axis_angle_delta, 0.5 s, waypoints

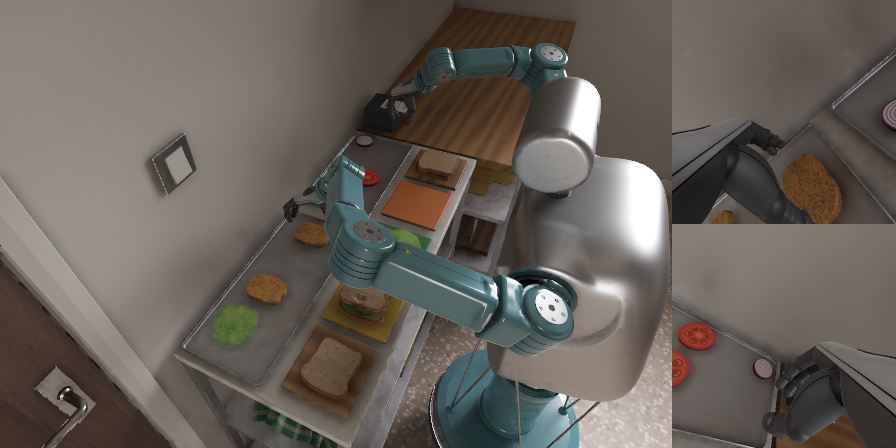R 557 -385 143, 0 0 -100, 94 -33 0, 33, tips 15 23 124, 21 71 125, 4 71 125. L 638 44 66, 0 0 -100, -100 -6 0, 96, tips 15 11 123, 21 -104 125, 4 -105 126. Base. Camera 199 718 864, 34 -62 -71, -90 -44 -4

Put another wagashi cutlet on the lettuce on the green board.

right position: 0.0 0.0 0.0; rotation: -0.79 -0.58 0.20 0.1; gripper: 3.3; thumb: 0.0 0.0 0.0; index: 0.0 0.0 0.0; middle: 0.0 0.0 0.0
left position: 0.1 -0.2 -4.1; rotation: 0.01 0.07 1.00 1.7; thumb: 0.0 0.0 0.0; index: 0.0 0.0 0.0; middle: 0.0 0.0 0.0
